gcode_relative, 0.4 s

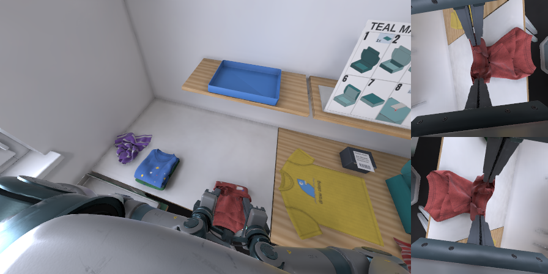R 336 -84 938, 72 14 -68, 69 1 73, 2. L 335 39 946, 72 -10 -68, -69 -2 -73, 2. Base. Head 18 52. Camera 125 23 1594, 58 19 -79, 31 -95 0

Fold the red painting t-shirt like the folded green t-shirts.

T1 G91 G1 X-20.1 Y-0.6 Z-14.3 A-0.2 B-1.2 C-1.1 S1.1
T2 G91 G1 X-20.2 Y-0.7 Z-21.0 A-0.3 B-1.4 C-0.7 S1.0
